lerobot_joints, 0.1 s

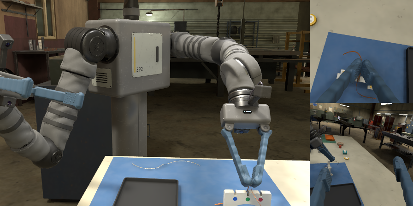R joints -5 20 82 128 -119 108 -87, 323 -547 1128, 98 20 -7, 21 -92 34, 124. L joints 87 -19 -98 45 -109 53 -1, 634 -318 957, 35 -51 -79, -82 -57 1, 0. Camera 806 -849 1230, -60 77 -21, 79 62 0
{"right_j1.pos": -4.8, "right_j2.pos": 20.5, "right_j3.pos": 81.6, "right_j4.pos": 127.8, "right_j5.pos": -119.3, "right_j6.pos": 108.0, "right_j7.pos": -87.3, "right_grip.pos": 100, "left_j1.pos": 86.9, "left_j2.pos": -19.2, "left_j3.pos": -98.2, "left_j4.pos": 44.9, "left_j5.pos": -108.5, "left_j6.pos": 53.1, "left_j7.pos": -1.4, "left_grip.pos": 0}

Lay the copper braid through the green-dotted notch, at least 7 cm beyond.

{"right_j1.pos": -4.8, "right_j2.pos": 20.5, "right_j3.pos": 81.6, "right_j4.pos": 127.8, "right_j5.pos": -119.3, "right_j6.pos": 108.0, "right_j7.pos": -87.4, "right_grip.pos": 100, "left_j1.pos": 86.6, "left_j2.pos": -19.2, "left_j3.pos": -98.3, "left_j4.pos": 44.9, "left_j5.pos": -108.8, "left_j6.pos": 52.7, "left_j7.pos": -1.0, "left_grip.pos": 0}
